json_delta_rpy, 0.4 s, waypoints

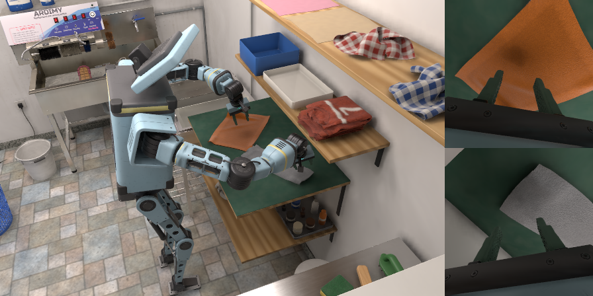R 641 -262 945, 36 25 -90, -93 21 -31, 60. L 481 127 979, 19 6 -98, -98 5 -19, 54. Base. Camera -31 -1358 2092, 20 75 -64, 95 -30 -5

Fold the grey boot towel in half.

{"right": {"position": {"x": -5.8, "y": -10.1, "z": -2.8}, "rotation": {"roll": 3.4, "pitch": 6.8, "yaw": -16.7}}, "left": {"position": {"x": 0.4, "y": 81.9, "z": -1.1}, "rotation": {"roll": -0.1, "pitch": 1.2, "yaw": -17.1}}, "base": {"forward": -0.1, "left": 0.0, "turn_left": 0.0}}
